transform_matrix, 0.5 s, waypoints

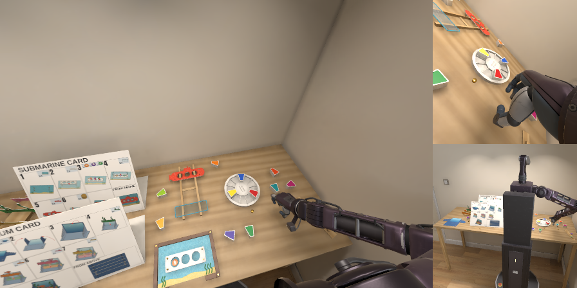R 346 -327 95, 4 2 -100, 98 19 4, 18, tips 14 18 91, 14 61 92, 5 37 62, -8 34 56, -18 33 50. Base. Camera 131 -19 763, 68 -14 -72, -21 -98 0
matrix: -0.193 0.980 0.038 0.346 0.981 0.193 0.017 -0.327 0.009 0.040 -0.999 0.095; gripper: 0.018; thumb: 0.014 0.018 0.091; index: 0.014 0.061 0.092; middle: 0.005 0.037 0.062; ring: -0.008 0.034 0.056; little: -0.018 0.033 0.050
base: 0.000 0.000 0.000

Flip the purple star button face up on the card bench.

matrix: -0.193 0.980 0.037 0.346 0.981 0.193 0.016 -0.327 0.009 0.039 -0.999 0.094; gripper: 0.019; index: 0.013 0.061 0.092; middle: 0.005 0.037 0.061; little: -0.017 0.033 0.050
base: 0.090 0.022 -0.119
